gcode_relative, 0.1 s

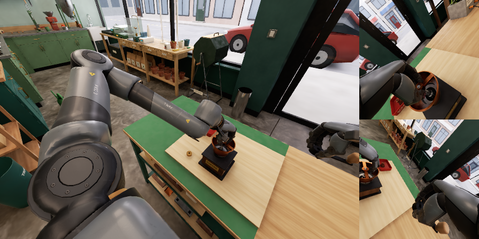R 568 -99 1136, 0 -1 -100, 90 44 0, 17, tips 17 31 122, 25 65 123, 6 63 122, -14 43 57. L 527 159 1008, 1 -1 -100, -94 34 -1, 15, tips 17 -32 123, 25 -65 124, 6 -62 123, -14 -43 56. Camera 114 56 1471, 57 49 -66, 66 -75 0

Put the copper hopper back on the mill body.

T1 G91 G1 X0.0 Y0.0 Z0.0 A0.0 B0.0 C0.0 S2.1
T2 G91 G1 X-0.2 Y-0.3 Z-3.5 A0.0 B0.0 C0.0 S0.5
